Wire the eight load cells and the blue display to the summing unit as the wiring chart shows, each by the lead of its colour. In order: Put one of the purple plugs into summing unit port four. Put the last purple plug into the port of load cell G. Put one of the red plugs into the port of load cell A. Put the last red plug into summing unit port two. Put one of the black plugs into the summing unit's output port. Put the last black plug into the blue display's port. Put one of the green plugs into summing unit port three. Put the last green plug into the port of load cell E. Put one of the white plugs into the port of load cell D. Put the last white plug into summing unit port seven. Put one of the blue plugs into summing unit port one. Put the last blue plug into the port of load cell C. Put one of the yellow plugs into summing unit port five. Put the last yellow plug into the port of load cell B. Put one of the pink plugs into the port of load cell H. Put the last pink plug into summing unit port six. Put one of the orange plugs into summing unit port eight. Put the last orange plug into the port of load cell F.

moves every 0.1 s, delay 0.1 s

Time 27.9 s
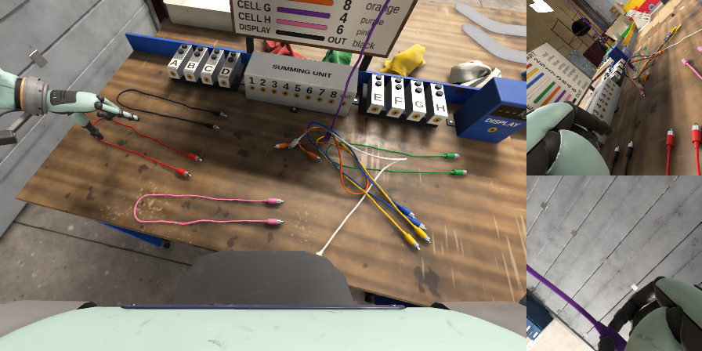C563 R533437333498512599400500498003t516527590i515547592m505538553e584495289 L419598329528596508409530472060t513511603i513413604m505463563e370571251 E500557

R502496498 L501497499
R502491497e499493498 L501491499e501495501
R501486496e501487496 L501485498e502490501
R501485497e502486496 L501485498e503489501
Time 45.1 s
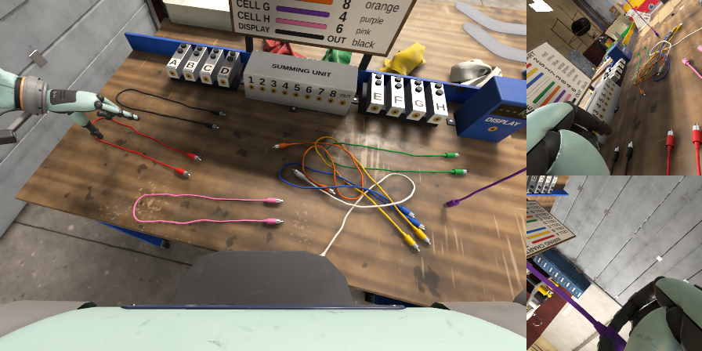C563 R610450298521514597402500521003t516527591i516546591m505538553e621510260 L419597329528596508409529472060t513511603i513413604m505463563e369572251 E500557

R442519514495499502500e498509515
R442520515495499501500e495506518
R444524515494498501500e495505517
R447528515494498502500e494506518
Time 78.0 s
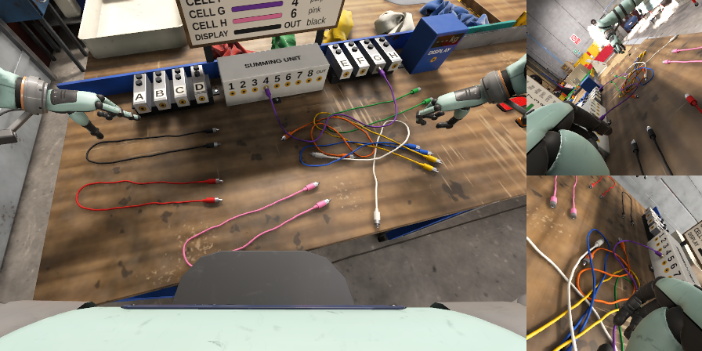C563 R602609339500600500403500524013t514522590i514558592m505536562e625574265 L420598329529595508409530472060t513511603i513413604m505463563e372572251 E500557

hold
hold
hold
hold
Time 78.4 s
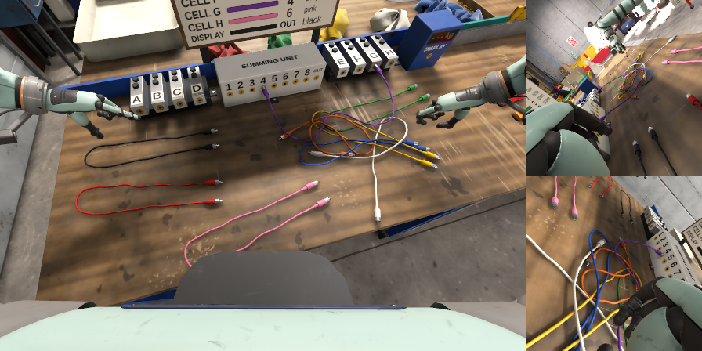C563 R601610339499600500403499524013t514522590i514558592m505536562e622574265 L419597329528596508409529472060t513511603i513413604m505463563e369572251 E500557

hold
hold
hold
hold
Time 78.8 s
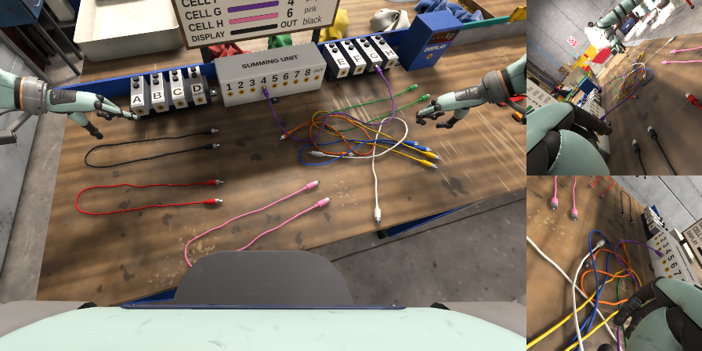C563 R601609339500600500403500524013t514522590i514558592m505536562e623574265 L419598329528596508409530472060t513511603i513413604m505463563e370572251 E500557

R493494495501501503500
R484489491502501506500 L501499499500501500500t500498501i500503501
R476485486502502510500 L506501497500507501500t500492501i500508499
R470481484503503512500 L513503495500514502500t500489498i500512493
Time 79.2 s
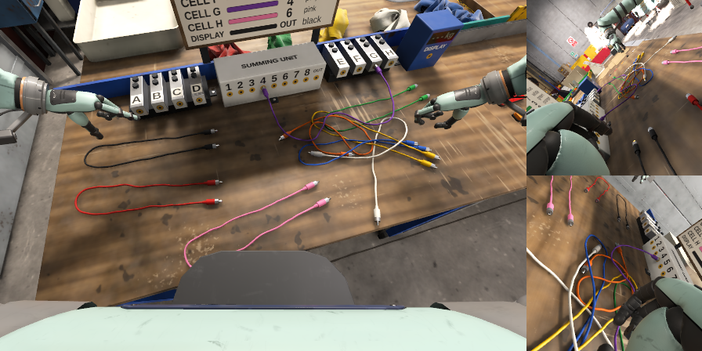C563 R598608338496600502403495524013t514521590i514558592m505536562e624574262 L419598329528596508408529472060t513510603i513413605m505463563e370572251 E500557

R469480483503503513500 L521506494500521504500t500488494i500511490
R471482484503502513500 L526508493499527505500i500510487
R477486487503502511500 L529508493500529505500i501510492
R484490491502501508500 L530508493501529505500t497502492i501510495
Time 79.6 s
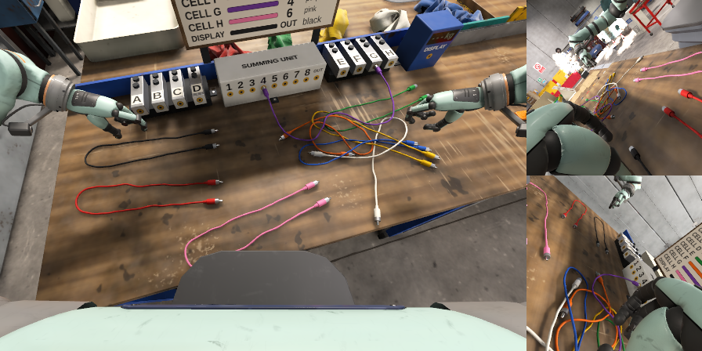C563 R584600331478597507407477528013t514521590i514558592m505536562e626577254 L428601327524597500403524501035t516493603i513428596m505463563e374573262 E500557

R492494495 L529508492501530505500i501510499
R497497497 L529508491501530505500t499501488i501505500
L529508491502529504500t499494491i500505500
R500498499 L529508492503529504500t500489495
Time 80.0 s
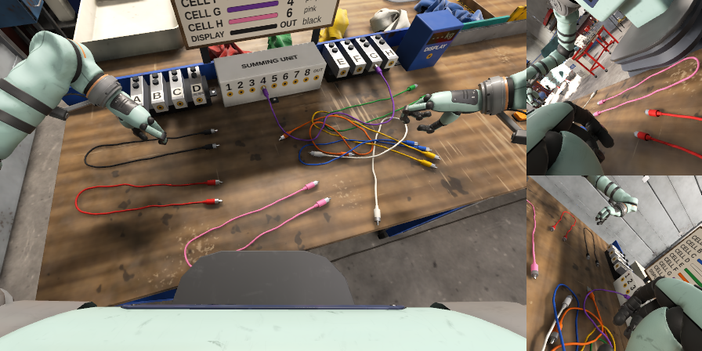C563 R580597329472596509409471528013t514521590i514558592m505536562e626578252 L440605323515599492412517544030t513494596i514440592m505463563e382574276 E500557

L529508491504530504500t501490497i500502500
L529508491504530503500t501495499
L529508491504529503500t501498499
L528508491504529503500t500498500
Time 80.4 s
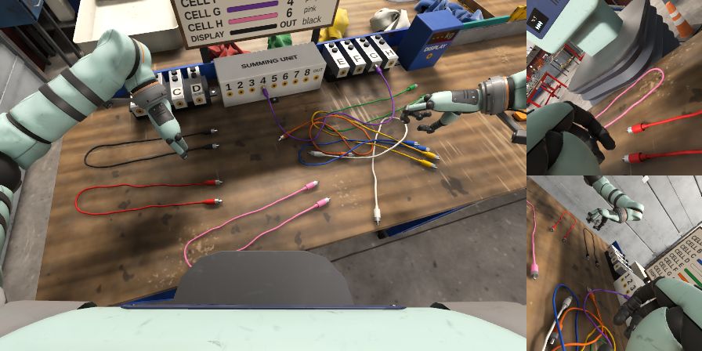C563 R579597329472596509409470528013t514521590i514558592m505536562e626578251 L453610320506600492440510580018t514483591i514442592m505463562e393575288 E500557

L528508491505529502500t500496500
L526507491505527501500t500499500i500502500e528496519
L520505492503521500500t500496498i501506498m500500498e521493515
L513504494502514500500t500500499i500501500m501500500e515492511
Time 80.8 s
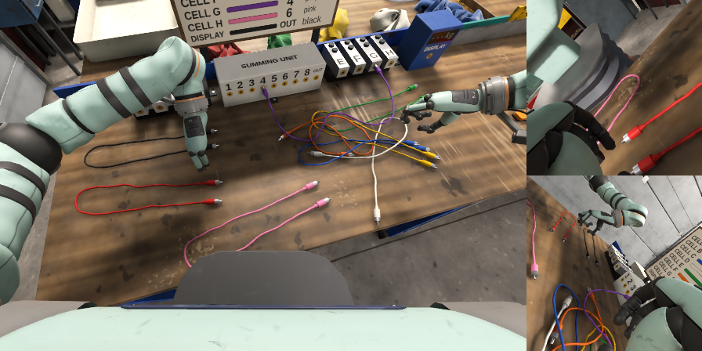C563 R579597329472596509409470528013t514521590i514558592m505536562e626578251 L465614316500600498479502598015t514481591i514442592m505463562e406574298 E500557

L506502497502507500500t500499500i500499500m500500501
Lm500500501
Li500498500
L499498499
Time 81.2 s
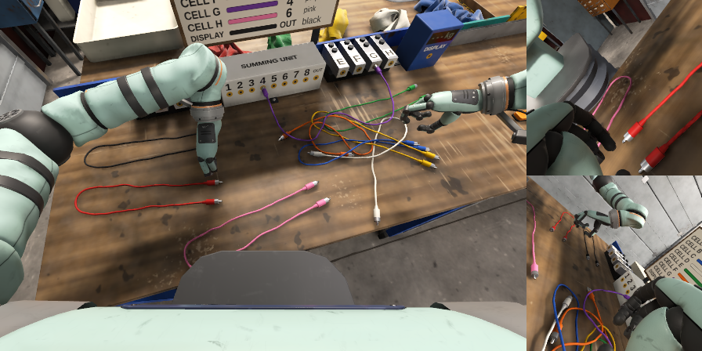C563 R579597329472596509409470528013t514521590i514558592m505536562e625578251 L469615315499600500493500600014t514479590i514443591m505463563e409572300 E500557

hold
hold
L496508495
L493518491
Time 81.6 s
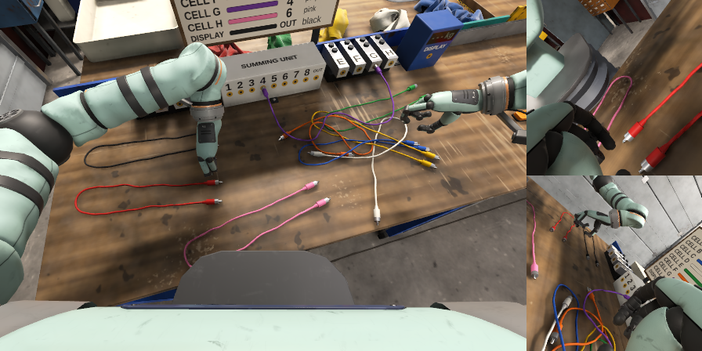C563 R579597329472595509409470528013t514521590i514558592m505536562e625578251 L469616315500600500493500600014t514479590i514442591m505463562e409572300 E500557

L492524489
L492526490
L494522493
L497516495
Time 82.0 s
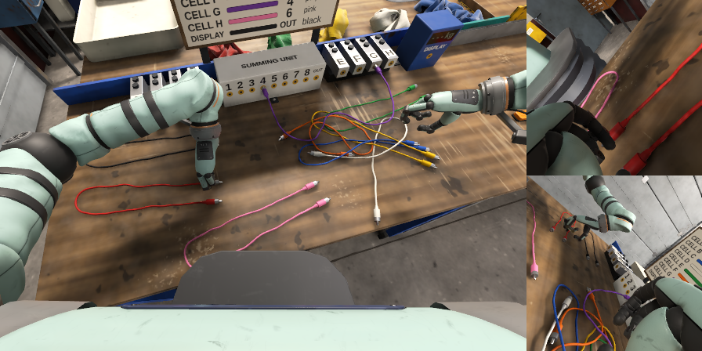C563 R579597329472596509409470528013t514521590i514558592m505536562e626578252 L466627311500600500493500600014t514479590i514442591m505463562e407579296 E500557

L499514497
L499512499
L499507499
L499501499500500499500
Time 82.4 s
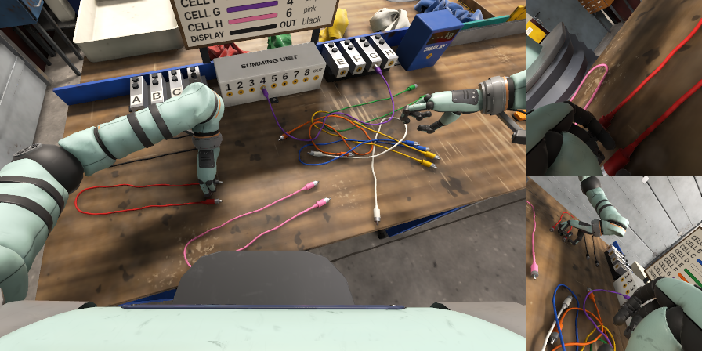C563 R579597329472595509409470528013t514521590i514558592m505536562e626578251 L465633311500600500492500600014t514479590i514442591m505463562e408584293 E500557

hold
L499499499500500500500t501497500i500502500
L499499499t501495500i500505500
hold
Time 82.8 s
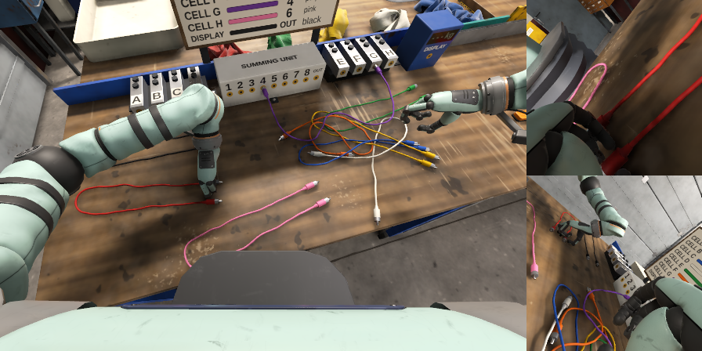C563 R579597329472596509409470528013t514521590i514558592m505536562e626578252 L465633311500600500492500600013t514478590i514443591m505463562e408585293 E500557

Li500505500
Lt500498500i501505500
Li501505500
Lt500498500i501505500
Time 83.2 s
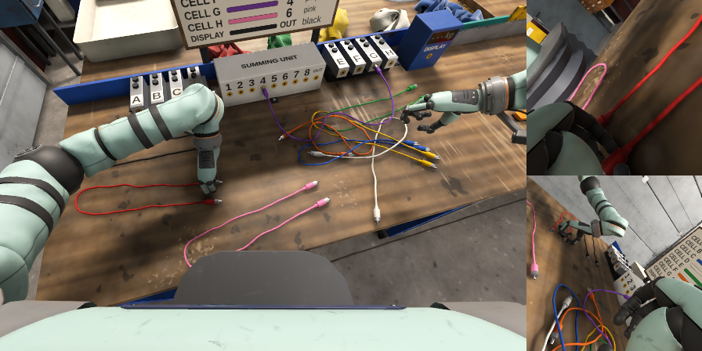C563 R579597329472595509409470528013t514521590i514558592m505536562e626578251 L465633311500600500492500600005t515474590i515449592m505463562e408585293 E500557

Lt500502500i500501500
Lt501494497i501507496m500500499
Lt502486492i503513491m500500497
Lt503480488i504517487
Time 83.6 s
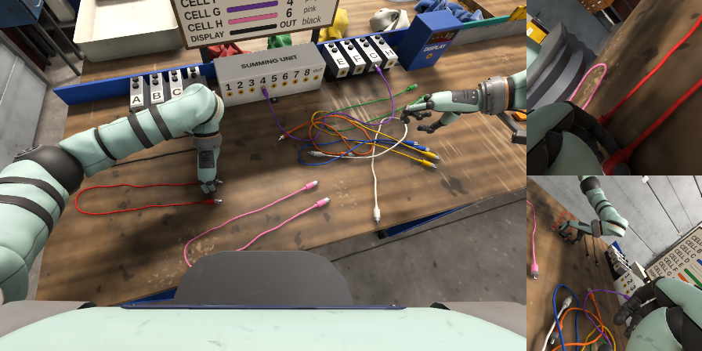C563 R579597329472595509409470528013t514521590i514558592m505536562e626578252 L465633311500600500492500600004t515474590i515452591m505463562e408585293 E500557

Lt502482490i504516489m500500497
Lt502481490i504518488m500500497
hold
Lm500500497
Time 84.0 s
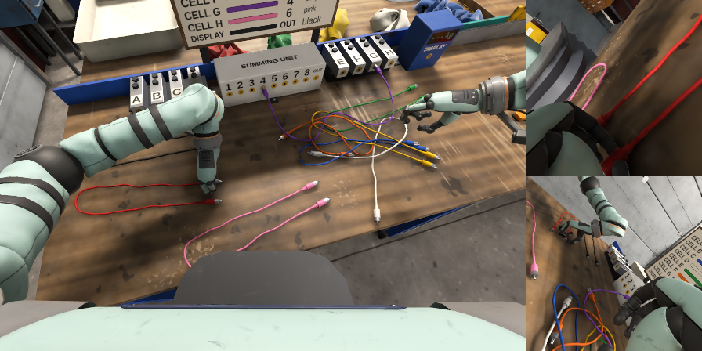C563 R579597329472595509409470528013t514521590i514558592m505536562e626578251 L465633311500600500492500600002t515472589i515452591m505463558e408585293 E500557

Lt502481489i504518487
hold
Lm500500498
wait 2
L498489499m500499498
L498479500500499500500
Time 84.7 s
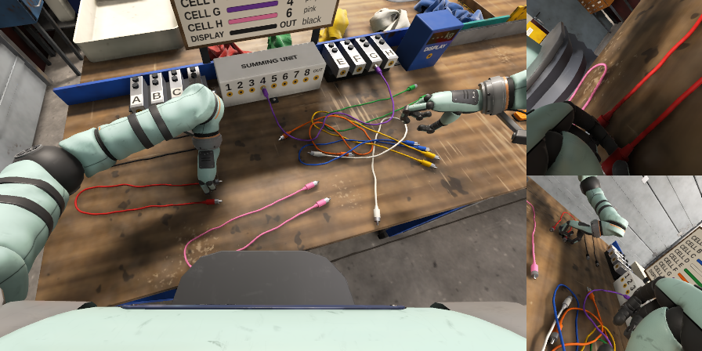C563 R579597329472595509409470528013t514521590i514558592m505536562e626578251 L465633311500600500492500600002t515472590i515452592m505463554e408585293 E500557

L494472502500495500500
L488470505500488500500e484484500
L481479508500480500500e478491491
L474489512500473500500e475497484
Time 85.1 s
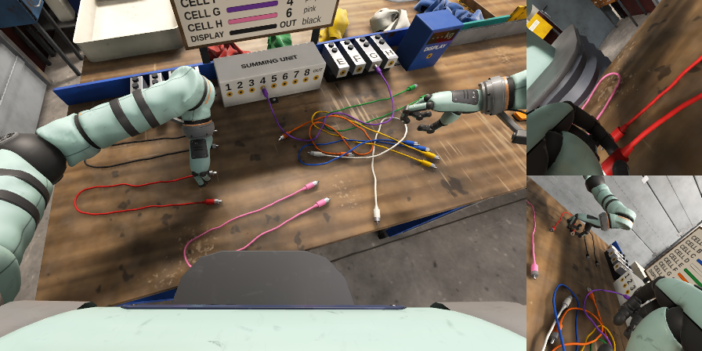C563 R579597329472595509409470528013t514521590i514558592m505536562e625578251 L463622312500600500484500599002t515472590i515452592m505462553e403578294 E500557

L471494514499470500500
L471495513499470500500
L472495513500470500500
L472495514501470500500
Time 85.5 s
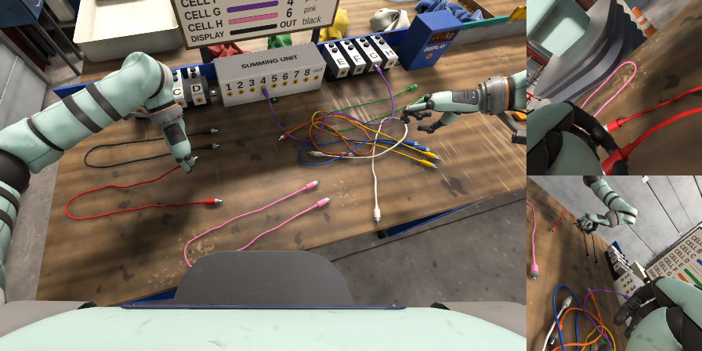C563 R580597329472595509409470528013t514521590i514558592m505536562e626578251 L451619318500600499444500583002t515472590i515452592m505462553e392576286 E500557

L471495514501470500500
L471495513500470500500
L472495513500470500500
L473495513500470500500
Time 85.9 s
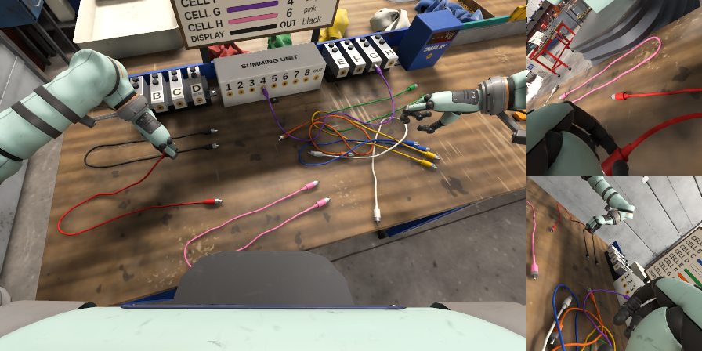C563 R580597329472595509409470528013t514521590i514558592m505536562e626578252 L439617324500600500413500549002t515472590i515452592m505462553e382574277 E500557

L472495513500470500500
L472495513501470500500e488498480
L473495513501470500500
L474496514500472500500
